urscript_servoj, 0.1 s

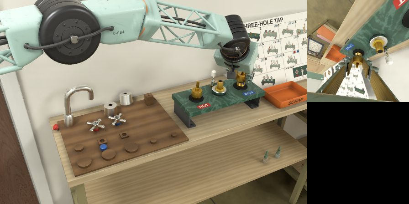R joints -4 82 27 34 38 -51, 1326 208 129, 56 39 -73, -57 82 0, 38. Torso joints 212. Camera 588 -576 720, 35 74 -57, 91 -42 1
servoj([-0.0698, 1.4238, 0.4689, 0.5973, 0.6640, -0.8979])
rq_move(200)
set_torso([0.212])

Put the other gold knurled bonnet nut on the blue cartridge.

servoj([-0.0698, 1.4330, 0.4674, 0.6059, 0.6550, -0.9069])
rq_move(217)
